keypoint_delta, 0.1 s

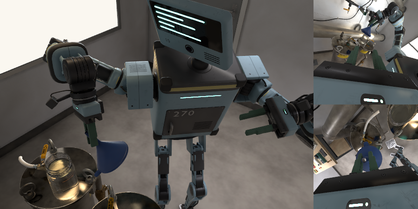R -170 549 527, 13 93 -35, -52 36 77, 17. L 278 501 559, -96 24 -11, -19 -33 92, 40. Camera 854, 2 61 79, 100 -3 0

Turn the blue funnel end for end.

R527508492523493502536494496 L484499485501501498503507502
